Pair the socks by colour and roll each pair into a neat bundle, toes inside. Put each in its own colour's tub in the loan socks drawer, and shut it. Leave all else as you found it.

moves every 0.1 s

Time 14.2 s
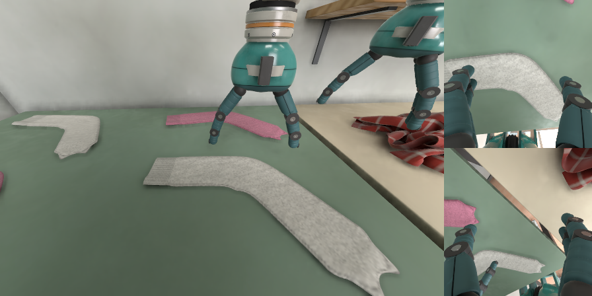C536 R570526322495600504577506436126t500425646i512574647m488574647e614457258 L513535310499600500599501486126t500575645i512426647m488426647e440474300 E509536

hold
hold
hold
hold
hold
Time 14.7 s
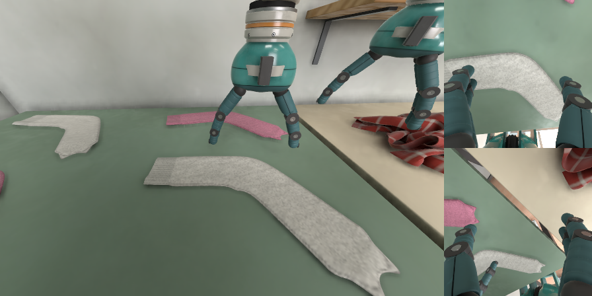C536 R570526322495600504577506436126t500425646i512574647m488574647e614457258 L513535310499600500599501486126t500575645i512426647m488426647e440474300 E509536

R495500503t500507500i500494500m500494500 L492499508500499500500t500493500i500507500m500507500
R490501506t500512500i500488500m500488500 L483498517500497500500t500488500i500512500m500512500
R485502508t500511500 L475497526500495500500t500488500i500512500m500512500
R482502510t500509499i500489499m500489499 L470497530500495500500t500490500i500511500m500511500
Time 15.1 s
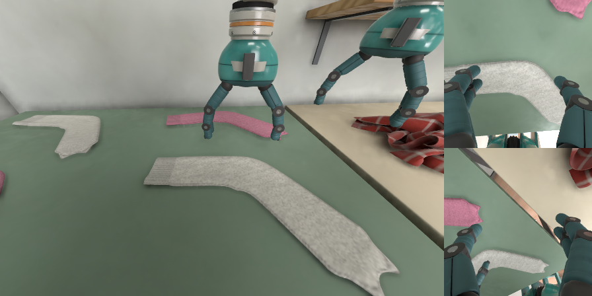C536 R567526323495600504577506436114t500434646i512565647m488565647e611457261 L508534315499600500599501489115t500567646i512435647m488435647e434473300 E509536

R481502511t500507500i500489500m500489500 L467497532500494500500t500493500i500511500m500511500
R482502511t500506500i500489500m500489500 L468496532500494500500t500495500i500511500m500511500
R482502510500501500500t500506500i500488500m500488500 L468496532500495500500t500495500i500511500m500511500
R481502510t500506500i500489500m500489500 L468496532500495500500t500494500i500511500m500511500
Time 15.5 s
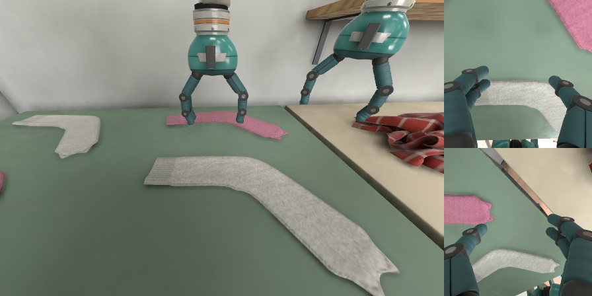C536 R559527328495600504577506436093t500442646i512553647m488553647e605459267 L494533329499600500600501498093t500558646i512447647m488447647e425471299 E509536

R481502511t500507500i500488500m500488500 L468496532500494500500t500493500i500511500m500511500
R481501511t500508500i500488500m500488500 L468496532500494500500t500492500i500511500m500511500
R481501510t500509500i500488500m500488500 L468497532501494500500t500491500i500512500m500512500
R481502510t500509500i500488500m500488500 L468496532501495500500t500491500i500512500m500512500
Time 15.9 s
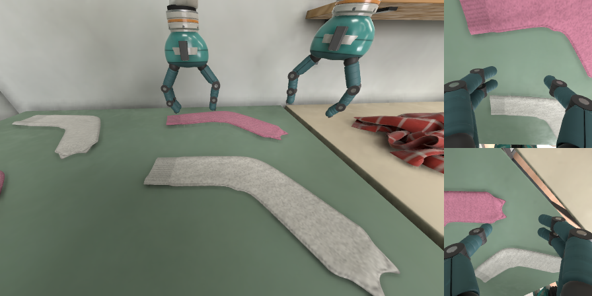C536 R550528332495600504576506436072t500450646i512539647m488539647e597460272 L479531343500600499600500506073t500550646i512460647m488460647e420470298 E509536

R482502511t500509500i500490500m500490500 L468496532500495500500t500491500i500511500m500511500
R482502511t500509500i500495500m500495500 L469496532500494500500t500492500i500505500m500505500
R484502509t500511500i500496500m500496500 L474497527501495500500t500489500i500505500m500505500
R488501506t500512500 L480498520501497500500t500488500
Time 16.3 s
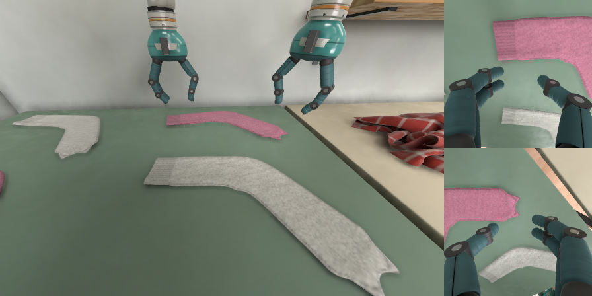C536 R541529337495600504576506436049t500462646i512529647m488529647e589461276 L465529357501600500599499515050t500538646i512471647m488471647e420468298 E509536

R494500503500501500500t500503499i500496499m500496499 L489498510t500497499i500504499m500504499
Rt500511497i500489497m500489497 L497499503500499501500t500489497i500510497m500510497
Rt500504499i500498499m500498499 Lt500496499i500502499m500502499
Rt500511498i500494499m500494499 L500501500t500488498i500506499m500506499
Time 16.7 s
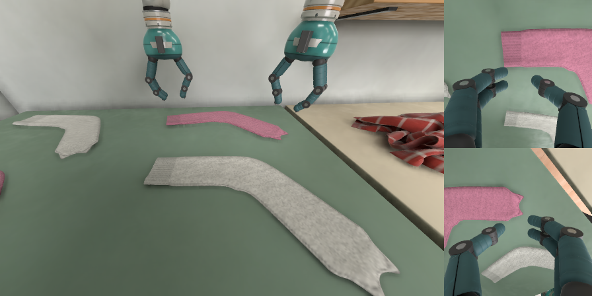C536 R540529338495600504576506435032t500473644i512522645m488522645e587462277 L462529360500600500599500517033t500528644i512478645m488478645e421468298 E509536

Rt500499501i500505501m500505501 Lt500500501i500495501m500495501
Ri500505501m500505501 Lt500502501
R499505501 L498505501i500495501m500495501
R499513504500501500500t500498501i500503501m500503501 L495513504500499500500
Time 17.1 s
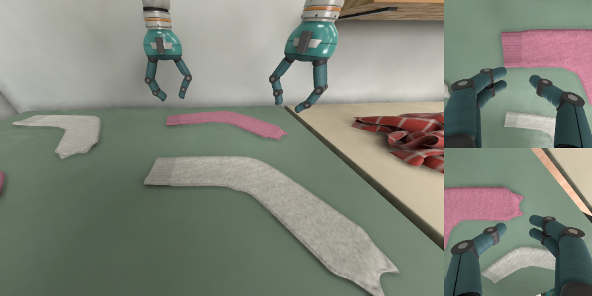C536 R540529338495600504576506435036t500473645i512526646m488526646e587462277 L461529360500600500599500517036t500527645i512474646m488474646e421468298 E509536

R498522507500502500500 L492522507500497500500
R496529509500503500500 L490529510500496500500
R496531509500504500500 L489532510500497500500
R497530508500504500500 L489531509501497500500
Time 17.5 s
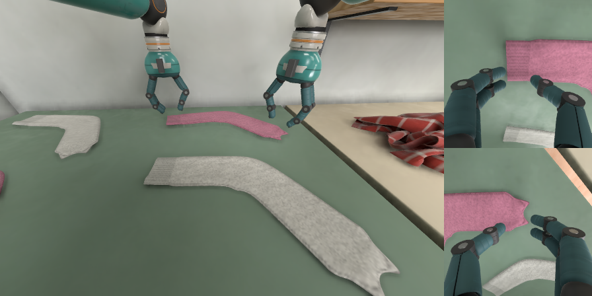C536 R538541342495600504573506432038t500472646i512527647m488527647e582469279 L457541364500600499598500521037t500528645i512473646m488473646e424474298 E509536

R498524506 L492525506
R499519503 L497519502500499500500
R500513501 L499512501
R500510500 L499511500
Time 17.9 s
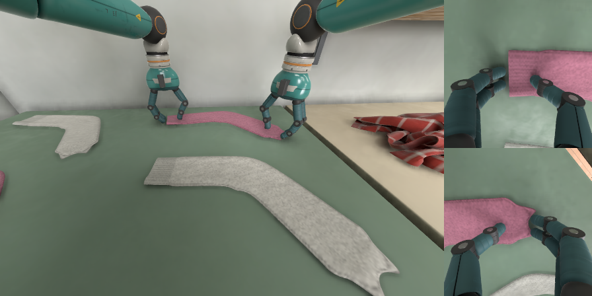C536 R538550344495600504572506431038t500472646i512527647m488527647e578474279 L455549366501600500597499524036t500527645i512473646m488473646e427478298 E509536

R500508500 L499512500
hold
L499512500t500502501
hold
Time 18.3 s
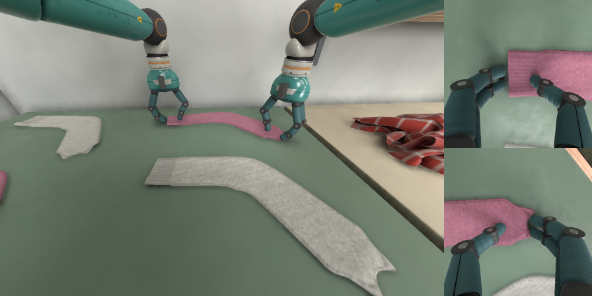C535 R538550344496600504572506431037t500472646i512526646m488526646e578475280 L455549367501600501597499523037t500527644i512473646m488473646e428479299 E509536

Lt500502502m500500501
R498505502t500505500i500497501m500497501 L500509500t500497501i500504501m500504501
R497503503 L501503500
R496502504t500505500 L502500501t500497501
R496502505t500505500i500496501m500496501 L502500501t500496500i500505500m500505500
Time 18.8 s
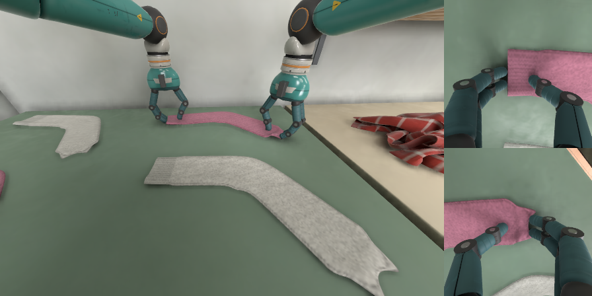C535 R538550344496600503572505431032t500476646i512525646m488525646e577474280 L456549366501600500597499524032t500525645i512475647m488475647e428478299 E509536

R496502504t500505500i500496501m500496501 L502500501t500496501i500505500m500505500
R496502503t500505500i500496500m500496500 L502500501t500496501i500505500m500505500
R497503503t500505500i500495500m500495500 L503500501t500496500i500505500m500505500
R497503503t500505500i500495500m500495500 L503501501t500495500i500505500m500505500
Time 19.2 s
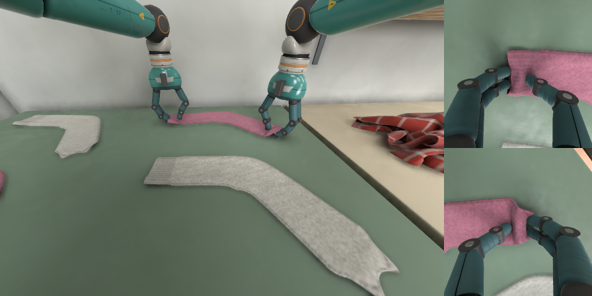C536 R536550345496600504572505431021t500482645i512521646m488521646e575474280 L457548366500600500597500524021t500520646i512481647m488481647e429478299 E509536

R497502502t500505500m500495500 L503501501t500495500i500505500m500505500
R497502502t500505500i500496500m500496500 L503501501t500495500i500505500m500505500
R497502502t500505500i500495500m500495500 L503501501t500495500i500506500m500505500
R497502502t500505500 L503501500t500495500i500506500m500505500
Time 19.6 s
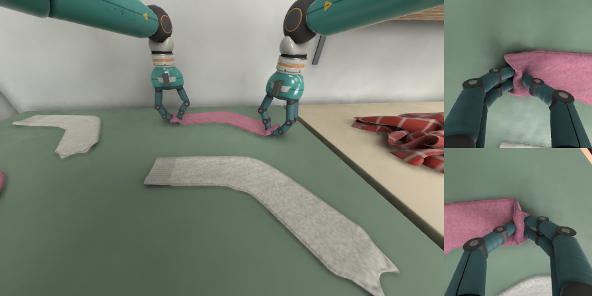C536 R535550346496600504572506431010t500488645i512516646m488515646e574475280 L459548367500600500597500524010t500514645i512487647m488487647e431478299 E509536

R498502502t500505500i500496500m500496500 L503501500t500495500i500506500m500505500
R498502502t500505500i500495500m500495500 L503502500t500495500i500506500m500506500
R498500501t500504500m500495500 L502500500t500495500i500506500m500506500
R499497500t500504500i500495500m500495500 L501496500t500495500i500506500m500506500
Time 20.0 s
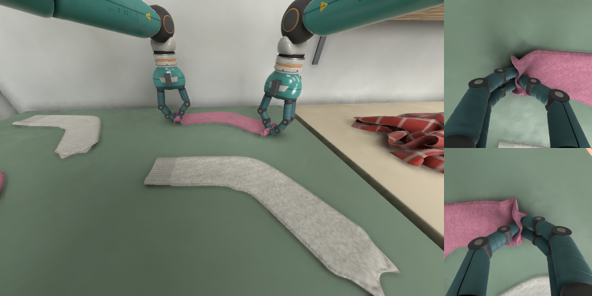C536 R534550347496600504572506431001t500493645i512511647m488511647e572475281 L460548367500600500597500524000t500509646i512493647m488492647e432478299 E509536

R500493500t500505500i500495500m500495500 L500492500t500494499i500507499m500507499
R500489500t500505500i500495500m500494500 L500489500t500493499m500507499
R498483498i500494499m500494499 L499484499t500491496i500508496m500507496
R494475496t500502499i500493499m500492499 L496476497t500480490i500517492m500516492
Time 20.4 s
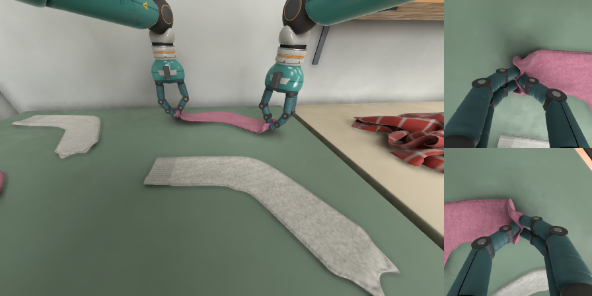C536 R534545347496600504572506431000t500494647i512509648m488509648e574472281 L460543367500600500597500524000t500508647i512494648m488494648e430475299 E509536

R491468496i500492499m500491498 L494468495t500470481i500525486m500524486
R488464495 L492465493t500469480i500527485m500526486
R488464494t500511495i500493496m500492496 L492464493
R488463493t500523489i500486492m500485492 L492463493
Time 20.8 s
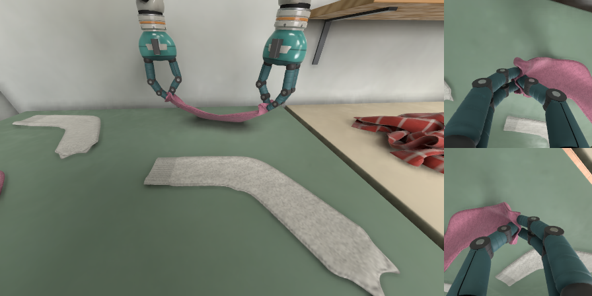C536 R530529345496600504572506431000t500492647i512506648m488506648e575463281 L456527364500600500597500524000t500507646i512495648m488496647e421467298 E509536

R490466494t500532481i500478487m500477487 L493466494
R492472496t500533478i500476486m500474485 L494472495m500524486
R494483497 L496483497
R497493499 L498493499
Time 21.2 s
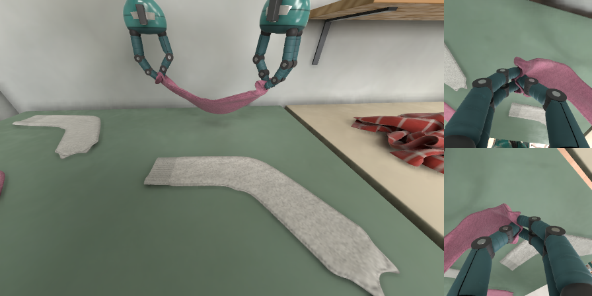C536 R526517342496600504572506431000t500494647i512506647m488507648e574457281 L454515362500600500597500524000t500507646i512495648m488496647e417461298 E509536

Rt500532479
hold
hold
hold
